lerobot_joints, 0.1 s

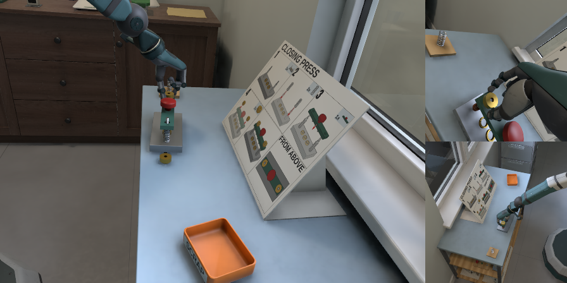R joints 2 35 95 13 0, 696 -4 96, 0 0 -100, 100 -3 0, 18, tips 3 22 125, 26 65 126, 7 45 74. Torso joints 485. Camera 287 -837 502, 49 71 -51, 85 -51 10
{"j1.pos": 1.7, "j2.pos": 35.4, "j3.pos": 94.6, "j4.pos": 13.0, "j5.pos": -0.1, "grip.pos": 18, "thumb_x.pos": 3.3, "thumb_y.pos": 22.0, "thumb_z.pos": 125.1, "index_x.pos": 26.3, "index_y.pos": 64.9, "index_z.pos": 126.0, "middle_x.pos": 7.0, "middle_y.pos": 44.5, "middle_z.pos": 74.2, "t1.pos": 485.1}

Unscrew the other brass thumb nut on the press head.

{"j1.pos": 1.7, "j2.pos": 35.4, "j3.pos": 94.6, "j4.pos": 13.0, "j5.pos": -0.1, "grip.pos": 23, "thumb_x.pos": 15.3, "thumb_y.pos": 20.0, "thumb_z.pos": 125.1, "index_x.pos": 15.3, "index_y.pos": 65.9, "index_z.pos": 126.0, "middle_x.pos": 7.0, "middle_y.pos": 44.1, "middle_z.pos": 73.7, "t1.pos": 485.1}
